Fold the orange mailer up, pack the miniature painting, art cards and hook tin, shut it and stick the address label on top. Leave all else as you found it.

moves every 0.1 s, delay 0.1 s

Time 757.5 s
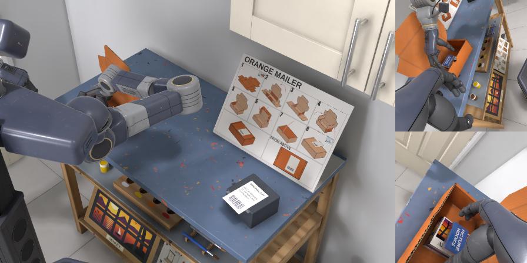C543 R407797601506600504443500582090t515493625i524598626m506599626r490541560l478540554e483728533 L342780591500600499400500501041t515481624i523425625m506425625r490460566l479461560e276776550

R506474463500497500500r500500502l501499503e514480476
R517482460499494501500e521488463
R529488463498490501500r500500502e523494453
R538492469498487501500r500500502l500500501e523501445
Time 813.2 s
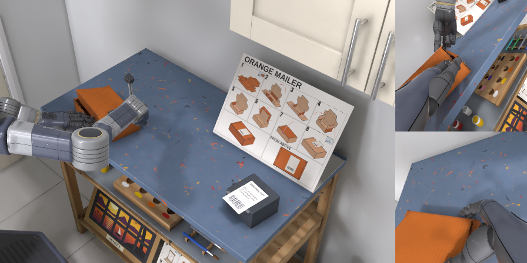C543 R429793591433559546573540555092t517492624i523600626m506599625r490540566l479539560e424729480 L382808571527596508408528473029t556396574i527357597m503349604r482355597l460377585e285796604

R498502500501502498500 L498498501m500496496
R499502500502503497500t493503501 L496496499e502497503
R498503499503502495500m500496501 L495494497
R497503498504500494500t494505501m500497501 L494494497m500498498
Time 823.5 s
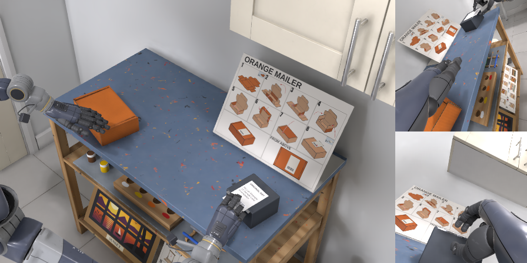C543 R517795490543534584530407522025t515527624i524567625m506566625r490540566l479539560e447757398 L394788554517598499402517505030t556396574i527357597m504346602r482355597l460377585e283753565

Rt500504500i500496500m500495500
Rt500504500i500496500m500495500
Rt500504500i500496500m500495500
Rt500504500i500496500m500495500
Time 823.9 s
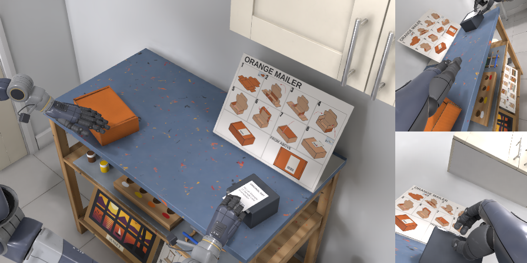C543 R517795490543534584530407522013t515533624i524562625m506560625r490540566l479539560e447757398 L394788554517598499402517505030t556396574i527357597m504346602r482355597l460377585e283753565

Rt500504500i500496500m500495500
Rt500504500i500496500m501500500
Rt500504500i500495500m500501499
Rt500505500i500495500
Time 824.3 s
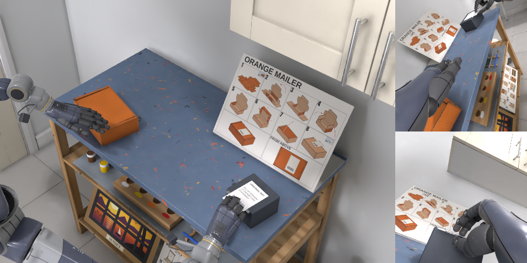C543 R517795490543534584530407522004t515538624i524557625m506556626r490540566l479539560e447757398 L394788554517598499402517505030t556396574i527357597m504346602r482355597l460377585e283753565

Rt500505500i500495500
Rt500502499i500499499m500498499
Rt500506497i499498498m500496499r500500498l500500498
Rt501510495i498496497m500494498r500500497l501500497
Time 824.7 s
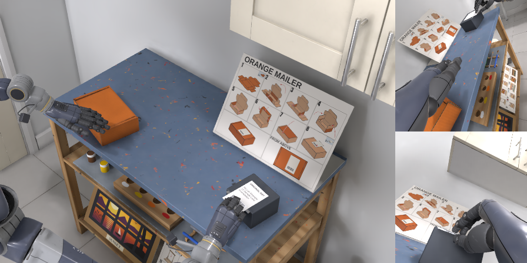C543 R516795490543534584530407522000t515541625i524554626m506558625r490540566l479539560e447757398 L394788554517598499402517505030t556396574i527357597m504346602r482355597l460377585e283753565

R498495498i498495498
R495490496r500500497l501501497e501491492
R493486494t501508497r500500497
R491483492l500500498
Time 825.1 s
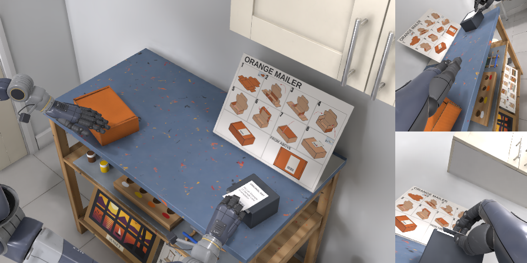C543 R516794490543534584531407522000t515543623i523554625m506556625r490540563l479539557e447755396 L394789554517599499402517505030t556396574i527357597m504346602r482355597l460377585e283753565

R491480492r500500497l500500498
R490479493l500500498
R489478492r499500497l500501498
R488477492e496483482
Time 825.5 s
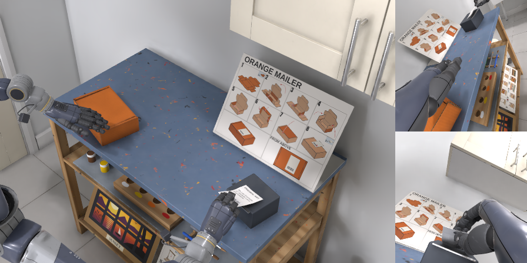C543 R512786487543534584531407522000t515543623i523554625m506555625r491540559l479540554e446751388 L394788554517598499402517505030t556396574i527357597m504346602r482355597l460377585e283753565

R484476495
R478477501501500501500r500501498l500501498
R470483513502502502500
R463490524503503502500e491519496
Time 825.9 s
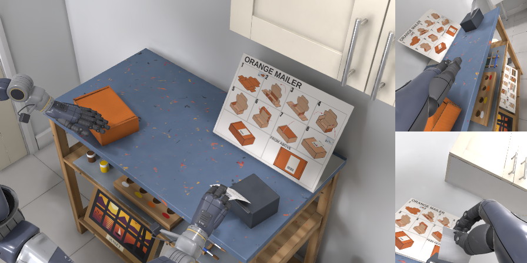C543 R505776485543534584531407521000t515543623i523554625m506555625r490540557l478541552e443745380 L394788554517599499402517505030t556396574i527357597m504346602r482355597l460377585e283753565

R460494529503503503500r500502499e492527503
R460496531503504503500e492532509
R460496532503504503500e492535515
R460496532503504503500e493534520
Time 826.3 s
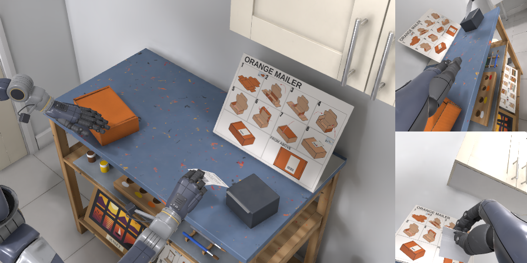C543 R489773498546532583536408516000t515543623i523554625m506555625r490542556l478541551e439756380 L394788554517599499402517505030t556396574i527357597m504346602r482355597l460377585e283753565

R461496530503504503500e494532524
R463496529503503503500e494528527
R469497524502502503500e495522525
R477498517502502502500e497516520
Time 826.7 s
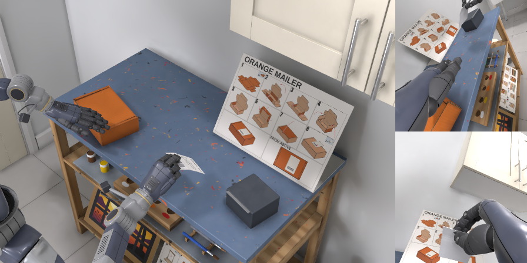C543 R472771512549531581542410509000t515543623i523554625m506555625r490543556l478541551e436771390 L394788554517599499402517505030t556396574i527357597m504346602r482355597l460377585e283753565

R487499509t501506498m499496498
hold
hold
hold
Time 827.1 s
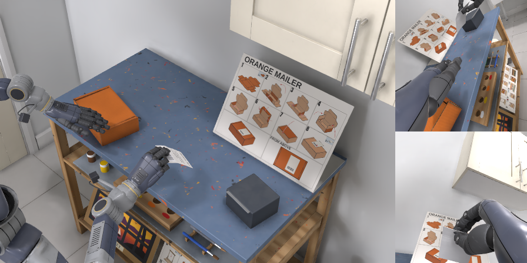C543 R466771517550531581544410507000t515543623i523554625m506555624r490543556l478541551e435775396 L394788554517598499402517505030t556396574i527357597m504346602r482355597l460377585e283753565

hold
hold
B499506501
B497517502
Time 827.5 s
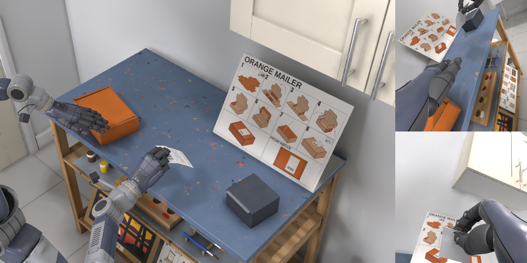C543 R466771517550531581544410507000t515543623i523553625m506555624r490543556l478541551e435775395 L394788554517598499402517505030t556396574i527357597m504346602r482355597l460377585e283753565

B496528503
B494538504
B493548506
B491555506
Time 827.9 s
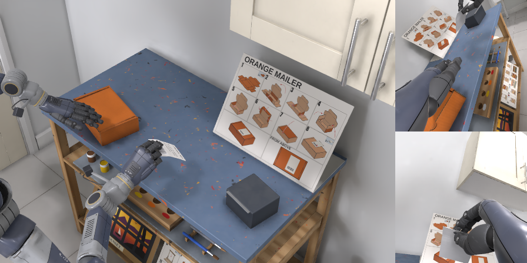C543 R458771526549531582544410507000t515543623i523553625m506555624r490543556l478541551e428775405 L386788563517599500402517504030t556396574i527357597m504346602r482355597l460377585e274753573

B490559507
B490562507
B490563508
B490561507
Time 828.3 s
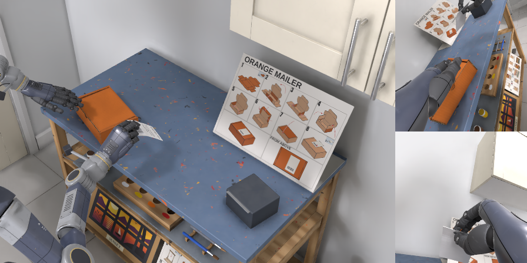C543 R439771548547531583544410508000t515543623i523553625m506555624r490543556l478541551e411775426 L366788584517599500402517502030t556396574i527357597m504346602r482355597l460377585e254753591

B491557507
B492552506
B493544505
B495535504
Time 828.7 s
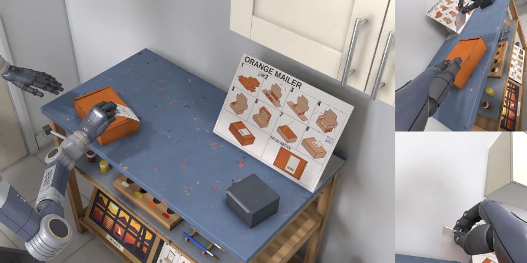C543 R419770571546531584543410509000t515543623i523553625m506555624r490543556l478541551e395775448 L346789604517598500402517500030t556396574i527357597m504346602r482355597l460377585e234753609

B497524503
B498513502
hold
hold
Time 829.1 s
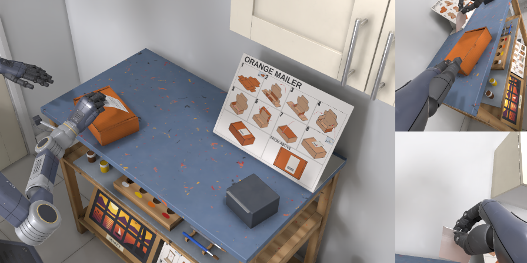C543 R410771580545531584543410510000t515543623i523553625m506555624r490543556l478541551e387775457 L337789613517598500402517499030t556396574i527357597m504346602r482355597l460377585e226753617

hold
hold
hold
hold
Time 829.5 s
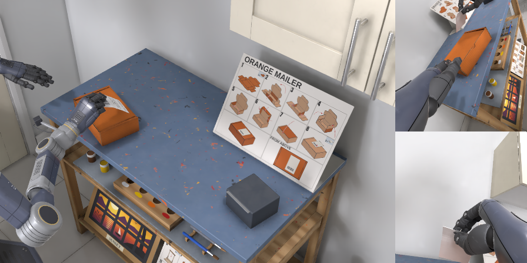C543 R411771579545531584543410510000t515543623i523553625m506555624r490543556l478541551e387775457 L337788613517599500402517499030t556396574i527357597m504346602r482355597l460377585e225753616

hold
Rt501505498m500495497
hold
hold
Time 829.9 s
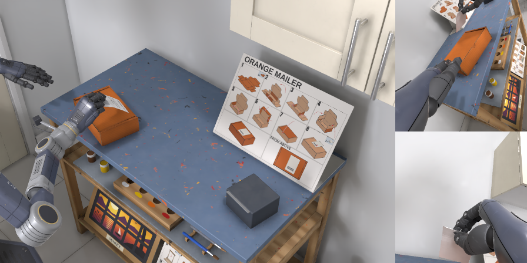C543 R411771580545531584543410510000t515543623i523553625m506555624r490543556l478541551e387775457 L337788613517598500402517499030t556396574i527357597m504346602r482355597l460377585e225753616

R497501511 L508499500500502501500
R495503524500501500500 L517499501500504503500
R494505530 L525499502501506505500
R494506529e502505532 L529499502501507506500
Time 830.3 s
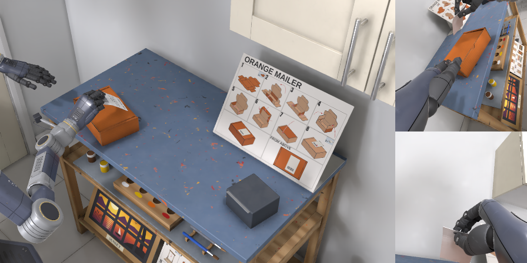C543 R410771583545531584543410510000t515542623i523553625m506554624r490543556l478541551e387777462 L339788613516599500401516501030t556396574i527357597m504346602r482355597l460377585e230752621

R495508520e502502524 L532499503500508506500
R497510511e499503515 L533499504500508505500
R498512504e497503508 L532500506501510503500
R499512500e497502504 L530502510500511501500
